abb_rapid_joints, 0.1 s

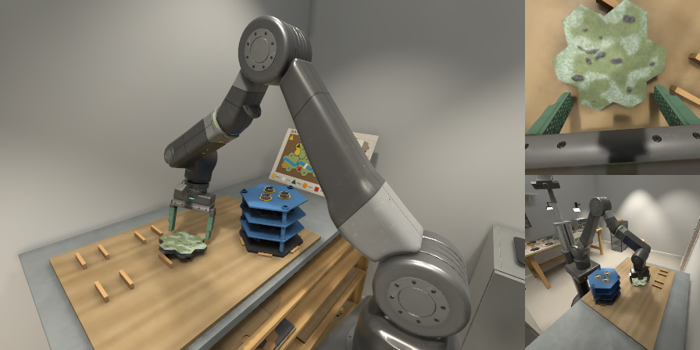R joints -14 48 74 15 58 56, 612 117 52, -3 21 -98, 77 63 12, 103. Torso joints 464. Base. Camera -3 402 458, 70 -64 -32, -66 -75 5
MoveAbsJ [-13.5,48.2,73.7,14.7,57.7,55.6], vmax, fine, tool0;
g_MoveTo 102.5;
Set_torso [463.7];
Set_base [0.0,0.0,0.0];

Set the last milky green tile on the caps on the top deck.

MoveAbsJ [-13.8,49.6,74.1,15.0,55.8,55.3], vmax, fine, tool0;
Set_base [0.0,0.1,0.0];
